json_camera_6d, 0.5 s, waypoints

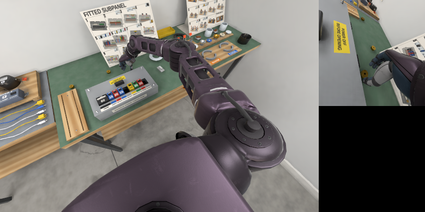R -202 -233 673, 0 47 88, -97 -20 11, 36, tips 13 15 105, 17 63 105, 3 64 105, -10 64 102, -24 65 92. Base. Camera 1381, 0 -47 -88
{"arm": {"position": [-0.202, -0.233, 0.673], "rotation": [-0.232, 0.858, -0.458, -0.973, -0.203, 0.112], "gripper": 0.036, "thumb": [0.013, 0.015, 0.105], "index": [0.017, 0.063, 0.105], "middle": [0.003, 0.064, 0.105], "ring": [-0.010, 0.064, 0.102], "little": [-0.024, 0.065, 0.092]}, "base": [0.000, 0.000, 0.000]}

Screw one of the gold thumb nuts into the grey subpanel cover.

{"arm": {"position": [-0.202, -0.218, 0.702], "rotation": [-0.232, 0.860, -0.454, -0.973, -0.204, 0.111], "gripper": 0.036, "thumb": [0.012, 0.015, 0.105], "index": [0.017, 0.063, 0.105], "middle": [0.003, 0.064, 0.105], "ring": [-0.010, 0.064, 0.102], "little": [-0.024, 0.065, 0.092]}, "base": [0.000, 0.000, 0.000]}
